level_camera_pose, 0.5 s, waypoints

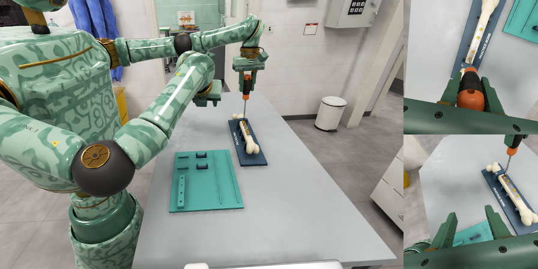R 6 275 621, 12 71 69, 99 -1 -17, 50. L 170 282 766, 1 100 -1, -99 1 -13, 33. Base. Camera 1345, -2 54 84, 100 3 0
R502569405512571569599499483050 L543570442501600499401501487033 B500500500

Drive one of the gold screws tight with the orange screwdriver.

L543570442502600500452501587000
